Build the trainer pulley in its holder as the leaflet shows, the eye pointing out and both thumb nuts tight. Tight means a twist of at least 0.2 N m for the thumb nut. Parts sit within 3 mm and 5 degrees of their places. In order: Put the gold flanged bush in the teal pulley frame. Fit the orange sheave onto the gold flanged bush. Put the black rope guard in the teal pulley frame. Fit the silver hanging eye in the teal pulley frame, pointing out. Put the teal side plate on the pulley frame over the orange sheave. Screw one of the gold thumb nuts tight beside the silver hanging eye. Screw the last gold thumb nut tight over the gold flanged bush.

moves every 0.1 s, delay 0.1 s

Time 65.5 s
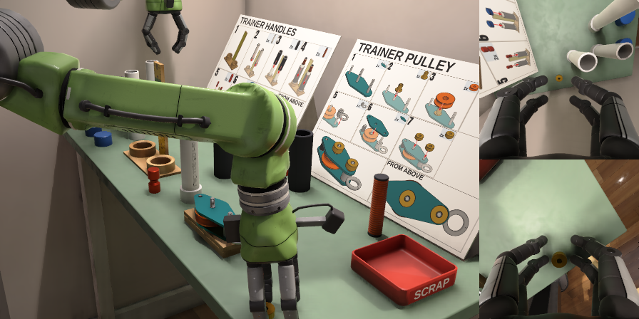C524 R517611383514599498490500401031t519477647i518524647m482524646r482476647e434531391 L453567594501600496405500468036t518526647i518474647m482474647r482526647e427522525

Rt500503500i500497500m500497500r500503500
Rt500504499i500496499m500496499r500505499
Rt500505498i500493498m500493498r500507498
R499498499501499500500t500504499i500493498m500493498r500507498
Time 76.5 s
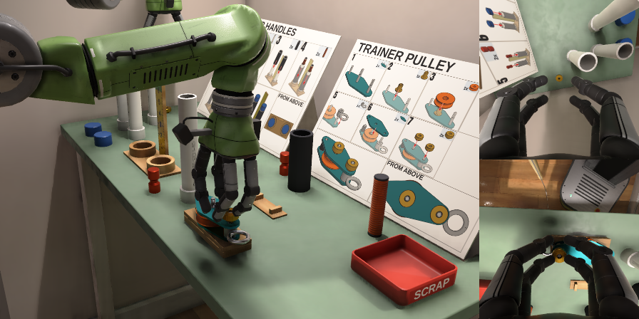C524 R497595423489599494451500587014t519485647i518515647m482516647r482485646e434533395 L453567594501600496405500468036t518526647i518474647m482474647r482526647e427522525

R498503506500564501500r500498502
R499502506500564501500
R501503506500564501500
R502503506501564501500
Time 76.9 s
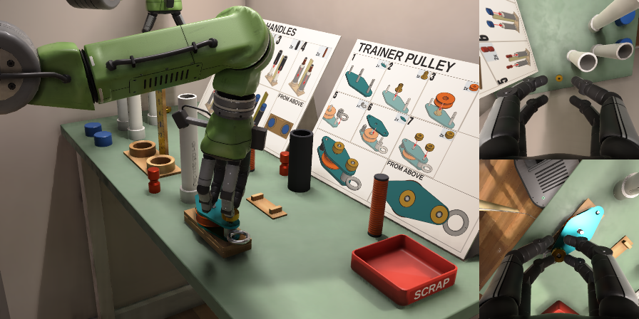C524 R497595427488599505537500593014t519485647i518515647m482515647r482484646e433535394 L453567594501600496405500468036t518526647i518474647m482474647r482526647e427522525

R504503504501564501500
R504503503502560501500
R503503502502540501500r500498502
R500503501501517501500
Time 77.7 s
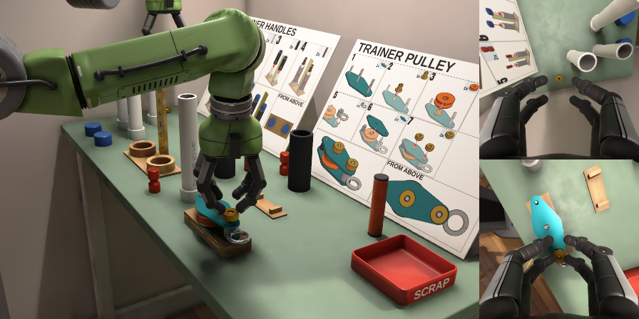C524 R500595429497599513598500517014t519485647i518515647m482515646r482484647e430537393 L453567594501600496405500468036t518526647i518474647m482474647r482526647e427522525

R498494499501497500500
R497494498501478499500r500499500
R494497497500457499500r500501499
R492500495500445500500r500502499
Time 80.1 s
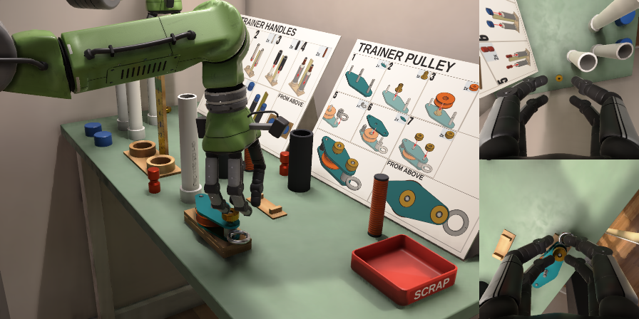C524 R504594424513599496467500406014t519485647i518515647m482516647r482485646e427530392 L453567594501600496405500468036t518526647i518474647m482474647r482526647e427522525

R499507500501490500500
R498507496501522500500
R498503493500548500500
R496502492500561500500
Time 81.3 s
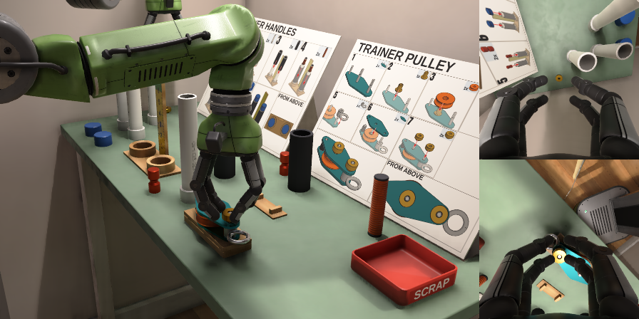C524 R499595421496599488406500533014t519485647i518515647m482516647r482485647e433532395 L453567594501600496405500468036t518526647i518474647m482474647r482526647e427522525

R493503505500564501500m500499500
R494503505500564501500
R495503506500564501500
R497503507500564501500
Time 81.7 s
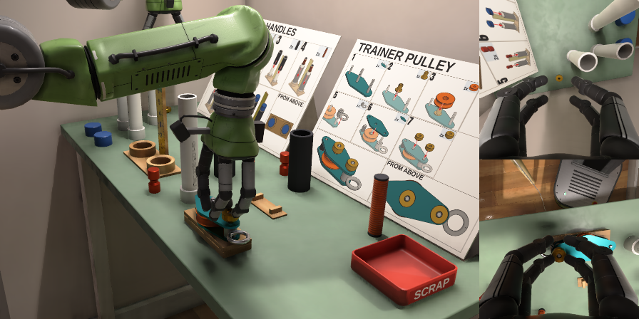C524 R497596424488599496467500594014t519485647i518515647m482516647r482484647e434534395 L453567594501600496405500468036t518526647i518474647m482474647r482526647e427522525

R498503507500564502500
R500503507501564502500
R502503506501564501500
R503503505501564501500
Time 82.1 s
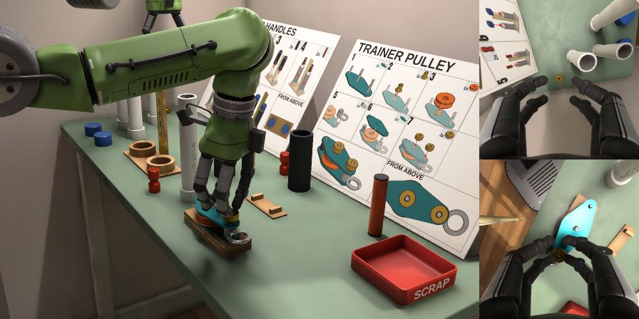C524 R497596427489599507553500585014t519485647i518515647m482515647r482484647e433536394 L453567593501600496405500468036t518526647i518474647m482474647r482526647e427522525

R504503504501560501500
R502503502501540501500
hold
hold
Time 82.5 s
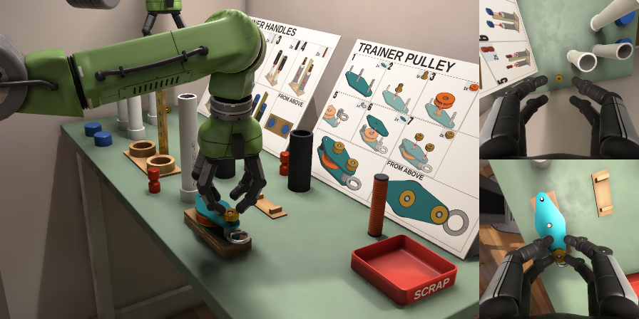C524 R500596429497599513597500525014t519485647i518515647m482515647r482484646e430537393 L453567593501600496405500468036t518526647i518474647m482474647r482526647e427522525

R499503500501501500500
hold
hold
R498497500
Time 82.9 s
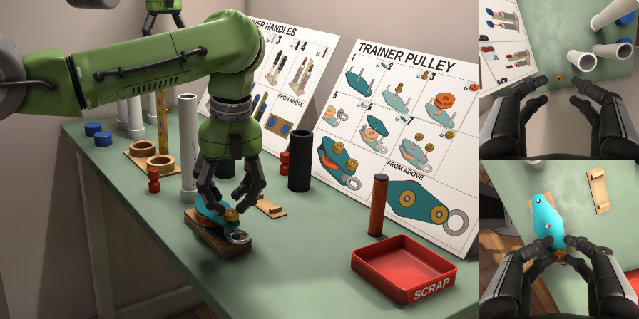C524 R500596429497599513598500521014t519485647i518515647m482515647r482484646e430537393 L453567593501600496405500468036t518526647i518474647m482474647r482526647e427522525

R498493500501496500500
R496494499501477500500
R494497497500457500500
R493499495500445500500m500501500
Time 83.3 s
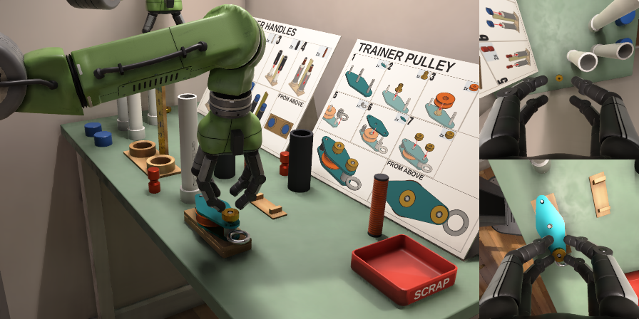C524 R499594429496599514594500534014t519485647i518515647m482515647r482484647e430537393 L453567594501600496405500468036t518526647i518474647m482474647r482526647e427522526

R494500494500443500500
R495500493500442500500
R497499492500442500500
R498499492500442500500
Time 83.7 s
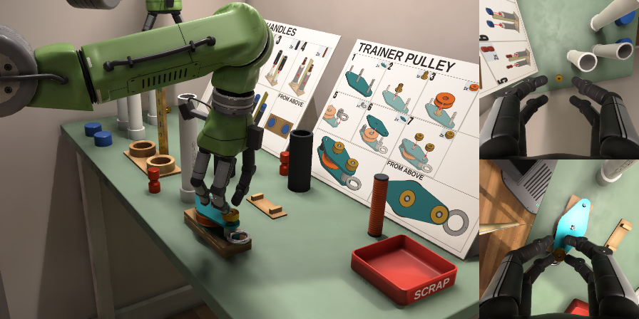C524 R497594427488599506542500591014t519485647i518515647m482516647r482484647e433535394 L453567594501600496405500468036t518526647i518474647m482474647r482526647e427522525

R499500492500442500500
R501500492500442500500e502491502 Le500501500
R502500492500442500500
R504499493500443499500
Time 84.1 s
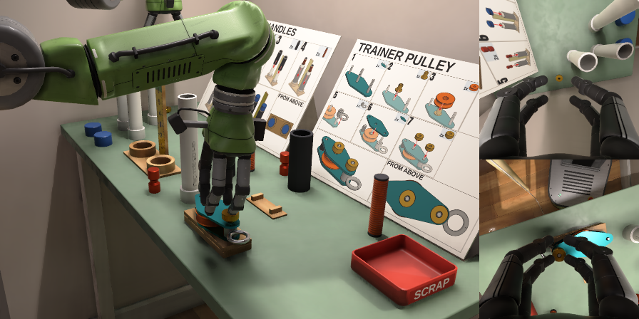C524 R496594424487599495462499593014t519485647i518515647m482516647r482484647e434533395 L453567594501600496405500468036t518526647i518474647m482474647r482526647e427522525

R504500494500443499500
R506499496500442499500
R506500496500442500500
R507500498500442499500
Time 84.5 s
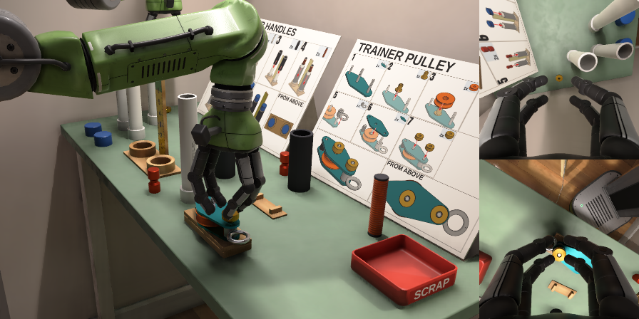C524 R499594422495599488407500535014t519485647i518515647m482516647r482484647e433531395 L453567594501600496405500468036t518526647i518474647m482474647r482526647e427522525

R506500500500443499500
R506499502500443499500
R506500502500443500500
R505500503500442500500
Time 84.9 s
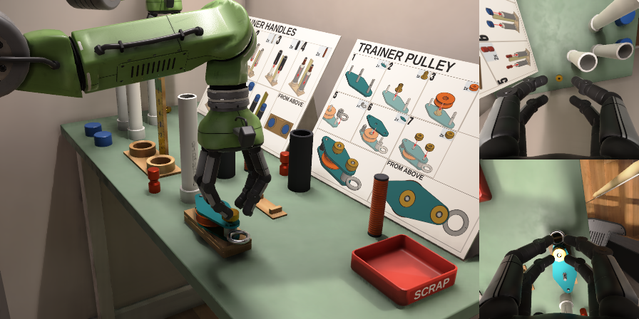C524 R502594422506599488410500456014t519485647i518515647m482516647r482484647e430530393 L453567594501600496405500468036t518526647i518474647m482474647r482526647e427522525

R504500504500442499500
R502499506501442499500
R501500506501446499500
R500504503500465499500
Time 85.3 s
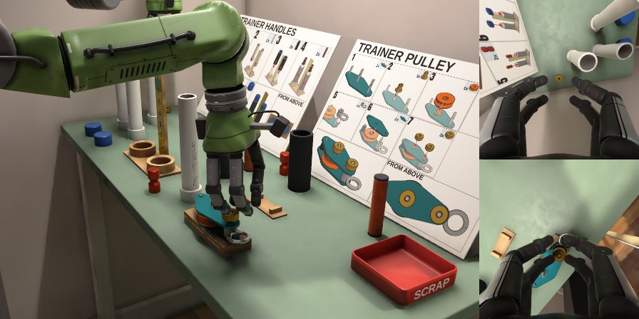C524 R504594424513599495462500408014t519485647i518515647m482516647r482484647e427529392 L453567594501600496405500468036t518526647i518474647m482474647r482526647e427522525

R500507500500490500500
R499506496500523500500
R498503493500548500500
R496503491500561500500m500499500r500499500
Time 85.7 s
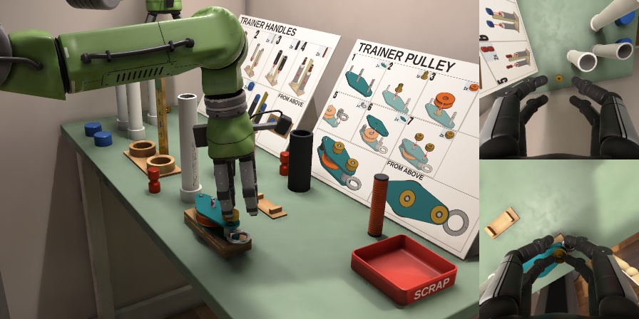C524 R505595425514599500497500400014t519485647i518515647m482516647r482485647e427530392 L453567594501600496405500468036t518526647i518474647m482474647r482526647e427522525

R494502492500564500500
R493502493500564500500
R492502494500564501500
R491502496500565501500
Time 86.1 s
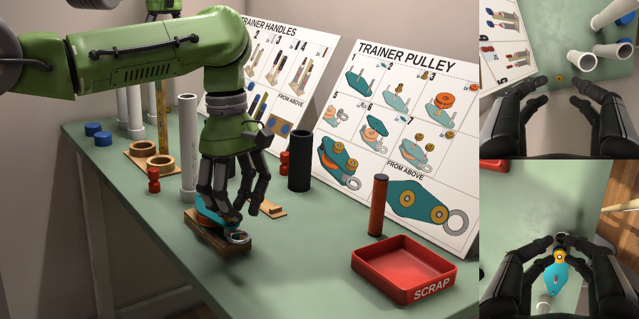C524 R503596422508599489418501443014t519485647i518515647m482516647r482485646e429531393 L453567594501600496405500468036t518526647i518474647m482474647r482526647e427522525

R490502498499565501500
R491502500499564500500m500498500
R491502502500564500500
R492502504500564501500
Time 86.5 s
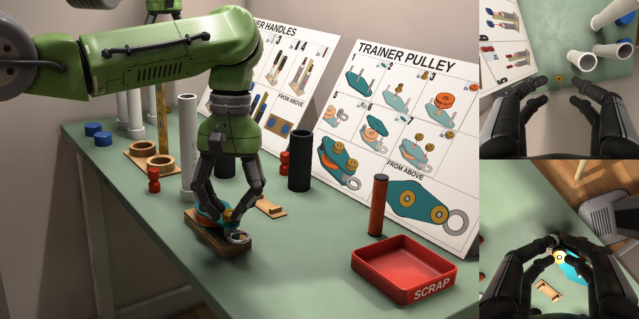C524 R499596421496599487404500529014t519485647i518515647m482516647r482484646e433531395 L453567594501600496405500468036t518526647i518474647m482474647r482526647e427522526

R494502505500564501500
R495502506500564501500
R496502506500565501500
R499502507500565501500
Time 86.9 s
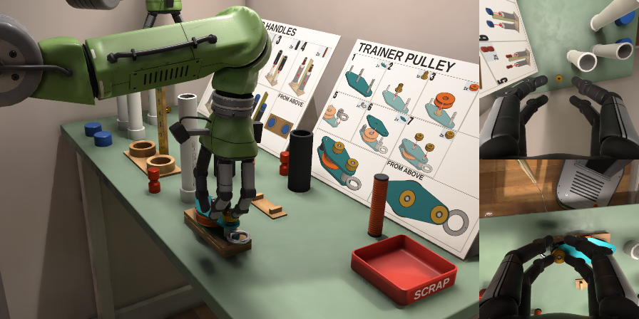C524 R497596424488599495462500593014t519485647i518515647m482516647r482484646e434533395 L453567594501600496405500468036t518526647i518474647m482474647r482526647e427522525

R500502507500564501500r500500501
R502502506500564501500m500499499
R503502505501564501500r500501501
R504502504501564501500
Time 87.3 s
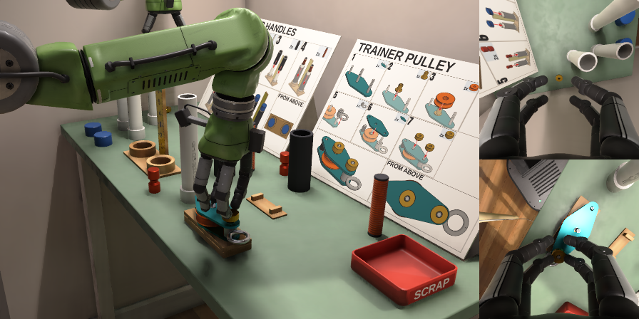C524 R497596428489599507549500587014t519485647i518515647m482515647r482483647e433535394 L453567594501600496405500468036t518526647i518474647m482474647r482526647e427522525

R504502504501560501500
R503502502501540500500
R500502501
Rm500500501r500501500
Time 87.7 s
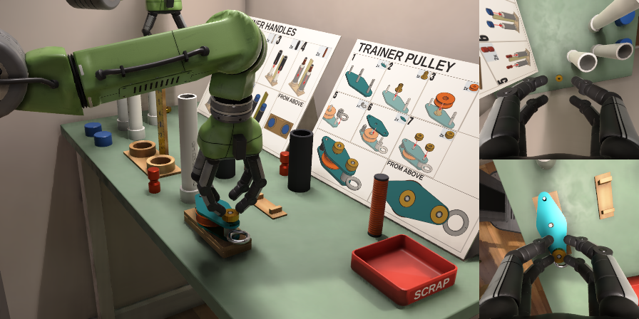C524 R499596429496599513596500529014t519485647i518515647m482515646r482484647e430536393 L453567593501600496405500468036t518526647i518474647m482474647r482526647e427522526

hold
Rr500501500
R499498500
R498494500500498501500m500501501
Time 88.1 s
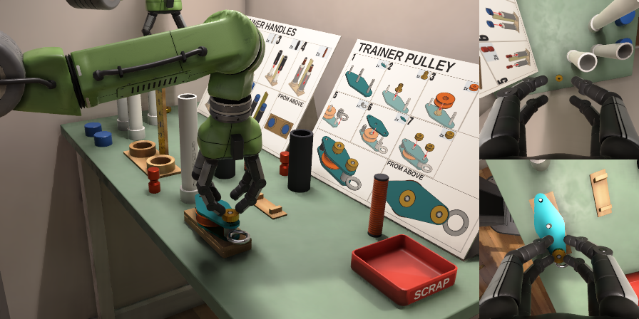C524 R500596429497599514596499526014t519485647i518515647m482514646r482484647e430536393 L453567594501600496405500468036t518526647i518474647m482474647r482526647e427522526

R496494498500480500500
R494497496500459500500
R493499494500446500500
R494500494500443500500
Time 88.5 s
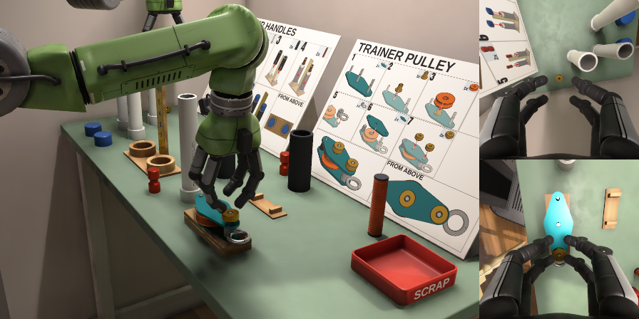C524 R498594429492599511580500560014t519485647i518515647m482515647r482485647e431536393 L453567594501600496405500468036t518526647i518474647m482474647r482526647e427522526

R495500493500442500500
R497500493500442500500
R498499492500442500500
R500499492500442500500
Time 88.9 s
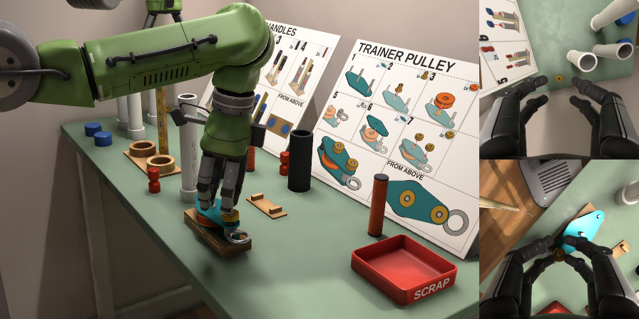C524 R496594426487599502511499599014t519485647i518515647m482515647r482485647e433534394 L453567594501600496405500468036t518526647i518474647m482474647r482526647e427522525

R501500492500442500500
R502500492500442500500
R503500493500442500500
R505500494499442499500
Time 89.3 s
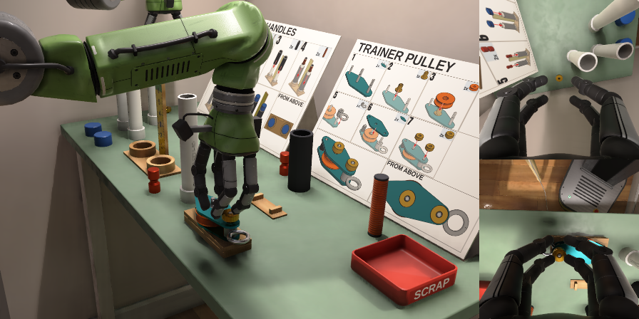C524 R497594423489599492434499575014t519485647i518515647m482515647r482485647e434532395 L453567594501600496405500468036t518526647i518474647m482474647r482526647e427522525

R506500496500443499500
R506499497500443500500
R506499499500442500500
R507499500500442499500
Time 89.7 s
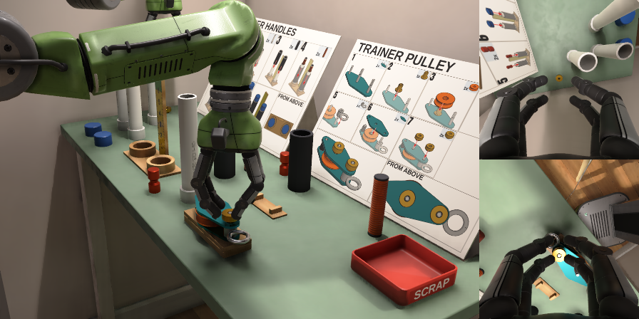C524 R500594421499599486400500504014t519485647i518515647m482515647r482485647e432531394 L453567594501600496405500468036t518526647i518474647m482474647r482526647e427522525

R506500501500442499500
R506500502500443499500
R505500504500443500500
R504499505500443500500
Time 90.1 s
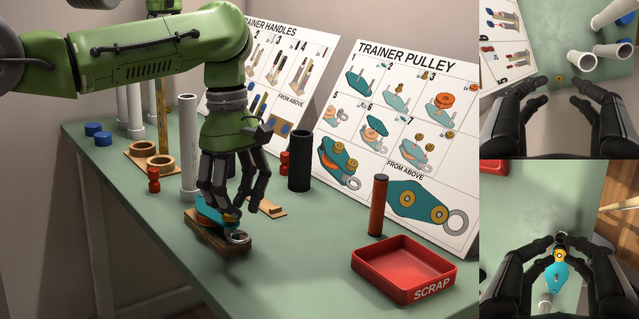C524 R503594422509599489423500436014t519485647i518515647m482515647r482485647e429531393 L453567594501600496405500468036t518526647i518474647m482474647r482526647e427522525

R502499506501442500500
R500500506501445499500
R500504504501463499500
R499508500500487500500
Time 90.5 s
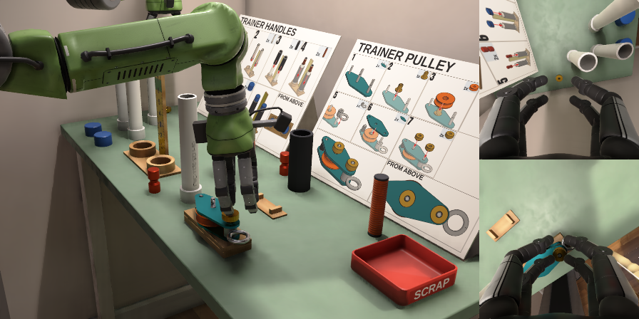C524 R505594426514599500500500400014t519485647i518515647m482515647r482485647e427530392 L453567594501600496405500468036t518526647i518474647m482474647r482526647e427522525

R499507496500519500500
R498503493500546500500r500499500
R496503491500560500500
R495503492500564500500m500500499
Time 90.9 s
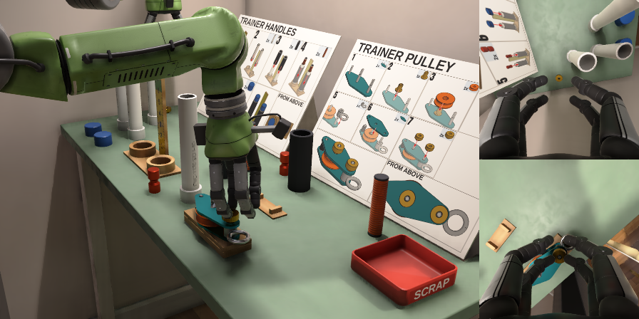C524 R504596424513599496466500406014t519485647i518515647m482515647r482485647e427530392 L453567594501600496405500468036t518526647i518474647m482474647r482526647e427522525

R493503493500564500500
R492503494500565500500
R491502496500565500500m500500501
R490502498500564501500
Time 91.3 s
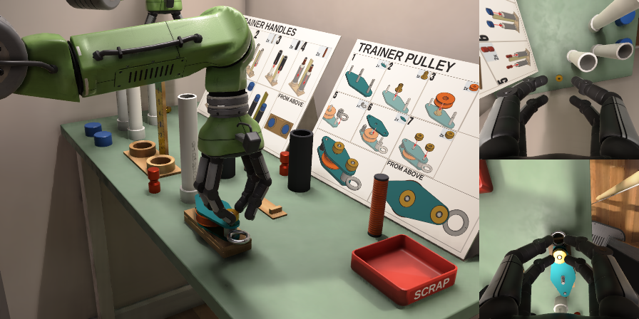C524 R502596422505599488405501468014t519485647i518515647m482516646r482485646e430531393 L453567594501600496405500468036t518526647i518474647m482474647r482526647e427522525

R490502499500564501500
R491502501499565501500
R492502503499565501500
R492502504500564501500m500499501
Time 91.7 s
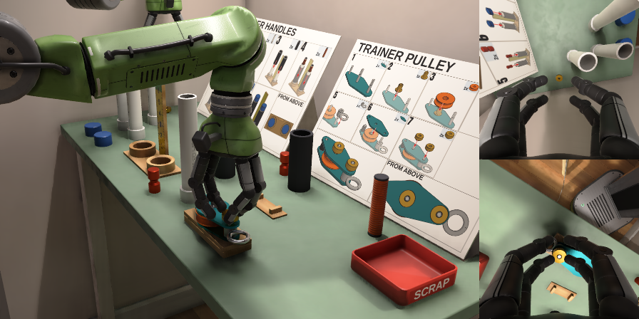C524 R498596422493599489416500554014t519485647i518515647m482516647r482484646e433532395 L453567594501600496405500468036t518526647i518474647m482474647r482526647e427522525

R494502505500564501500m500499500
R495502506500564501500
R496502506500564501500r500500501
R498502506500564501500
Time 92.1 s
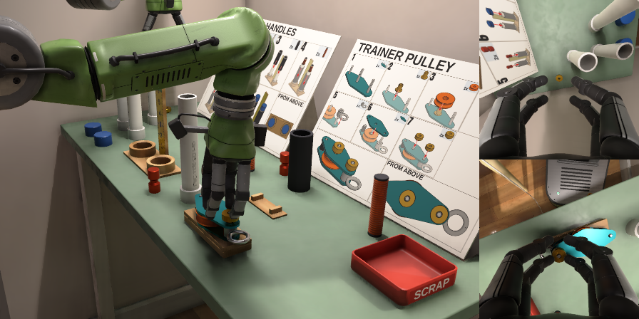C524 R497596425488599497478500597014t519485647i518515647m482516647r482484646e434534395 L453567594501600496405500468036t518526647i518474647m482474647r482526647e427522525

R500502507501564501500m500499500
R501502506501564501500
R502503505501565501500
R504503504501562501500
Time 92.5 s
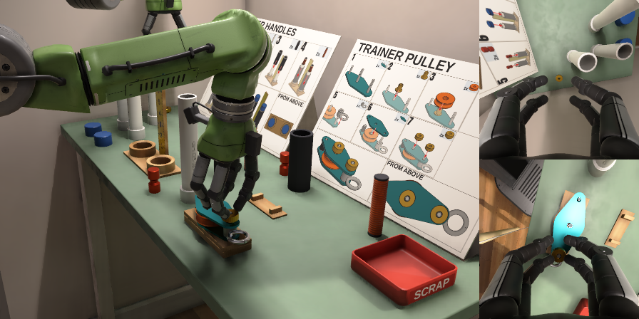C524 R498596428491599510570499571014t519485647i518515647m482516647r482484646e432535394 L453567593501600496405500468036t518526647i518474647m482474647r482526647e427522525

R503502503501542501500
hold
R499502501501504500500r500501501
Rm500499499
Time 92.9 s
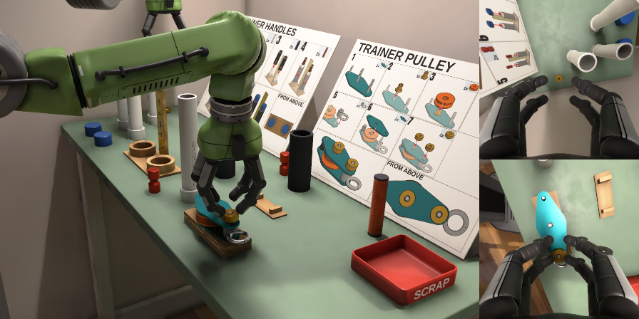C524 R499596429496599513595500531014t519485647i518515647m482516647r482484647e430536393 L453567593501600496405500468036t518526647i518474647m482474647r482526647e427522526

hold
hold
R499497500
R498493500501497501500
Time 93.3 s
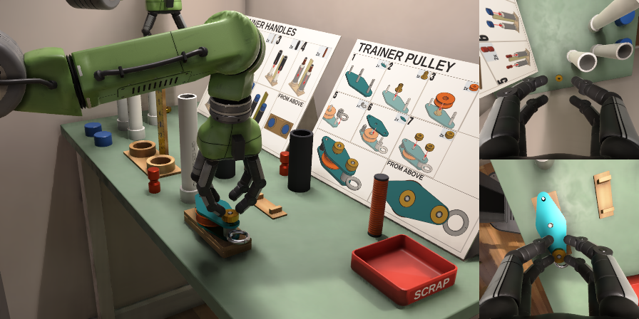C524 R499596429496599513595500530014t519485647i518515647m482515646r482484647e430536393 L453567593501600496405500468036t518526647i518474647m482474647r482526647e427522526

R497493498500478500500
R494497496500457500500m500500501
R493500494500445500500r500500499
R494500493500442500500
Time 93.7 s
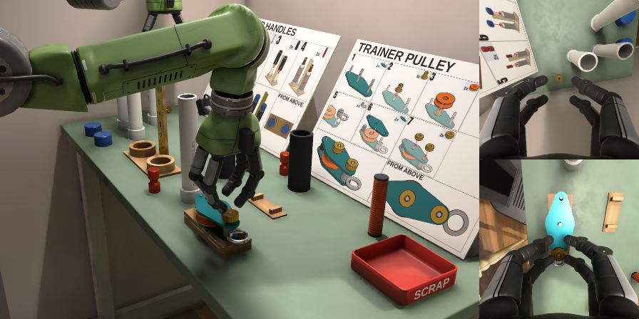C524 R498594429491599511576500565014t519485647i518515647m482515647r482485647e431536393 L453567594501600496405500468036t518526647i518474647m482474647r482526647e427522526

R496500493500442500500
R497500493500442500500
R498500492500442500500
R500499492500442500500
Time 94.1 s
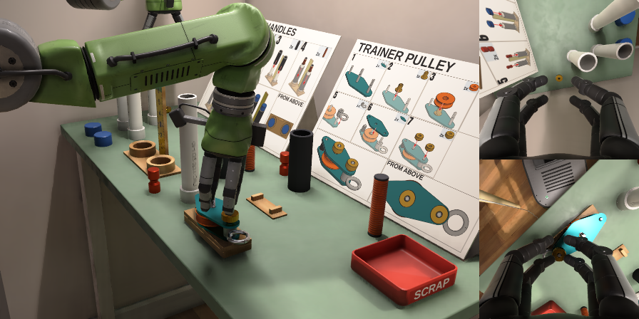C524 R496594426486599501504500600014t519485647i518515647m482515647r482485646e434534394 L453567594501600496405500468036t518526647i518474647m482474647r482526647e427522525

R501499492500443500500
R503500492500443500500
R504500493500442500500
R505500495500442499500
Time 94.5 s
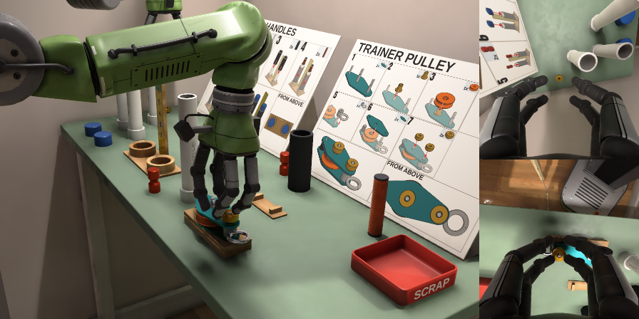C524 R497594422490599491430499571014t519485647i518515647m482515647r482485646e434533395 L453567594501600496405500468036t518526647i518474647m482474647r482526647e427522525

R506500496500442499500
R507499497500442499500
R506499499500443499500
R506500501500443499500
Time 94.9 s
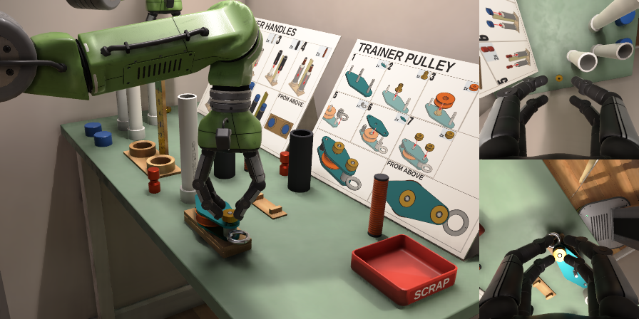C524 R501594421500599487400500496014t519485647i518515647m482515647r482485646e432531394 L453567594501600496405500468036t518526647i518474647m482474647r482526647e427522525

R506500502500442499500
R505500503500442500500
R505499504500443500500
R503499505500443499500
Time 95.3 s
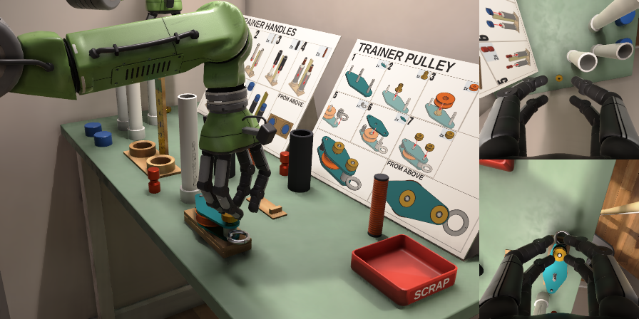C524 R504594423510599491434500424014t519485647i518515647m482515647r482485646e429531393 L453567594501600496405500468036t518526647i518474647m482474647r482526647e427522525

R502500506500442499500
R500501505500446499500
R500504503500465500500
R499507500501490500500
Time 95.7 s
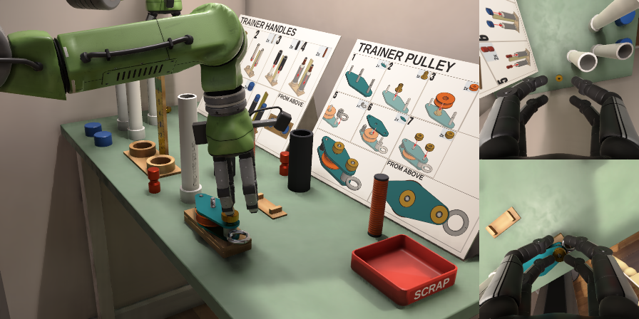C524 R504595426514599501506500400014t519485647i518515647m482515647r482485646e427530391 L453567594501600496405500468036t518526647i518474647m482474647r482526647e427522525

R499506496501522500500
R498503493500548500500
R496502492500561500500m500501500
R495502492500564500500
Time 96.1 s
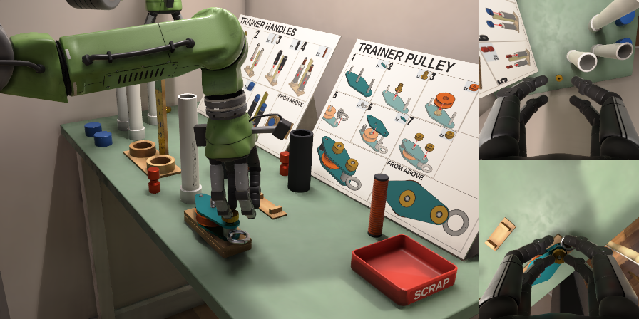C524 R504596424513599496468500405014t519485647i518515647m482515647r482485646e427530392 L453567594501600496405500468036t518526647i518474647m482474647r482526647e427522525

R493502493500565500500
R492502494500565500500r500499501
R491502496500564500500
R490502498500564501500
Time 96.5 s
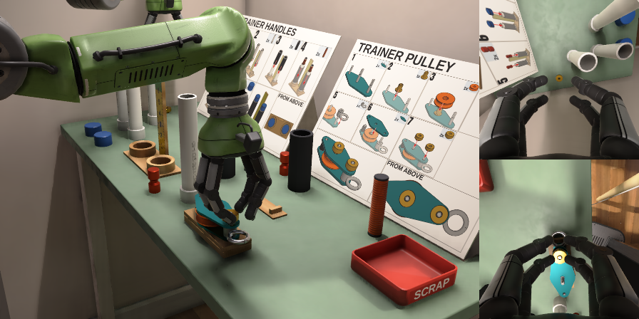C524 R502596421505599487406501466014t519485647i518515647m482516646r482485646e430531393 L453567594501600496405500468036t518526647i518474647m482474647r482526647e427522526

R490502500500564501500
R491502501500564501500m500499501
R492502502500565501500
R492501503500565501500m500498500
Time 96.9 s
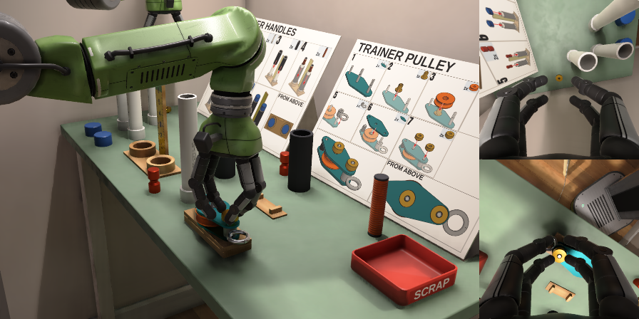C524 R498596422493599489414500551014t519485647i518515647m482516647r482485647e433532395 L453567594501600496405500468036t518526647i518474647m482474647r482526647e427522526

R493502504499564501500
R494502506500564501500
R496502507500564501500
R498502507500564501500m500498499
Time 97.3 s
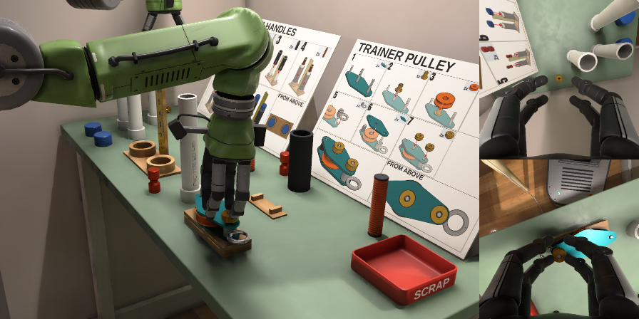C524 R497596425488599499487500599014t519485647i518515647m482516647r482484647e434534395 L453567594501600496405500468036t518526647i518474647m482474647r482526647e427522525

R500502507501564501500
R501502506501564501500m500499499
R503502505501564501500
R503502505501560501500
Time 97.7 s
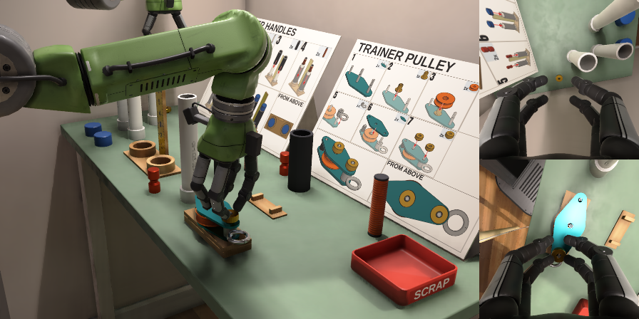C524 R498596428491599509569500572014t519485647i518515647m482515646r482484647e432536394 L453567593501600496405500468036t518526647i518474647m482474647r482526647e427522525

R502501503501539501500
R500501501501517500500
Rr500501500
hold
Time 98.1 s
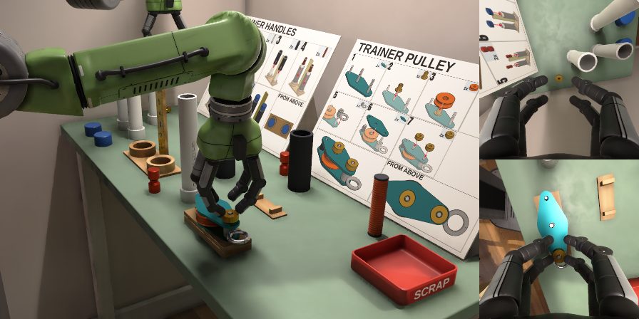C524 R499596429496599513594500534014t519485647i518515647m482515646r482484647e430536393 L453567594501600496405500468036t518526647i518474647m482474647r482526647e427522526

Rt500498500i500503500m500503500r500499500
R499497500t500492500i500508500m500509501r500492501
R498493500501496501500t500490500i500510500m500513501r500488501
R497493498500478500500m500510500r500490500
R495496496500458500500m500504500r500496500
